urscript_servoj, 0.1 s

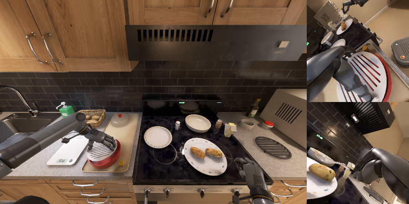R joints -11 7 -5 100 -38 4 45, 599 -244 96, 81 10 -58, 58 4 82, 0, tips 17 42 123, 24 55 124, 6 53 124, -13 51 121. L joints -32 72 26 106 109 -76 -71, 363 489 92, -2 2 -100, -43 90 3, 96, tips 18 18 120, 31 -122 113, 6 -123 114, -19 -113 116. Torso joints 776. Base. Camera 133 38 642, 79 36 -50, 41 -91 0
servoj([-0.1947, 0.1213, -0.0939, 1.7487, -0.6549, 0.0677, 0.7903]) # right
rq_move(255) # right
set_thumb([0.017, 0.042, 0.123]) # right
set_index([0.024, 0.055, 0.124]) # right
set_middle([0.006, 0.053, 0.124]) # right
set_ring([-0.013, 0.051, 0.121]) # right
servoj([-0.5557, 1.2510, 0.4505, 1.8510, 1.9052, -1.3195, -1.2364]) # left
rq_move(0) # left
set_thumb([0.018, 0.018, 0.120]) # left
set_index([0.031, -0.122, 0.113]) # left
set_middle([0.006, -0.123, 0.114]) # left
set_ring([-0.019, -0.113, 0.116]) # left
set_torso([0.776])
set_base([0.000, 0.000, 0.0000])

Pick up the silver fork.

set_thumb([0.024, 0.078, 0.102]) # right
set_index([0.022, 0.033, 0.113]) # right
set_middle([0.006, 0.042, 0.118]) # right
set_ring([-0.013, 0.046, 0.118]) # right
servoj([-0.5573, 1.2506, 0.4524, 1.8523, 1.9051, -1.3194, -1.2362]) # left
set_thumb([0.027, 0.053, 0.094]) # left
set_middle([0.006, -0.124, 0.114]) # left
set_ring([-0.023, -0.148, 0.089]) # left
